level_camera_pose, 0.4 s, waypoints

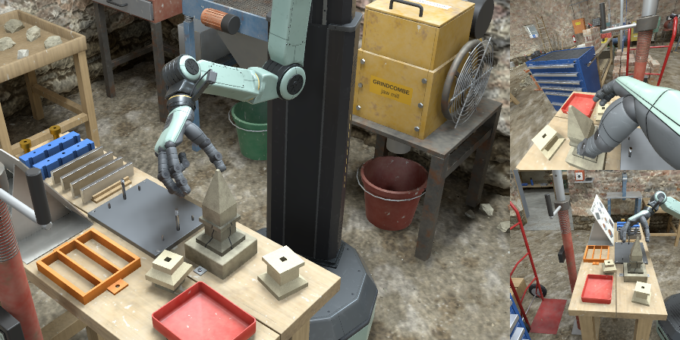R -122 819 1190, 53 72 -45, -65 0 -76, 97, tips 20 -1 148, 30 114 150, 8 115 150, -14 48 80. Camera 1023, 0 56 83, 100 0 0
R470705548553572455435500424097t500500500i500500500m500500500r500500500

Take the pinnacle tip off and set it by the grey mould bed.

R477719542553572455435500424065t499518500i500483500m500483500r500500499
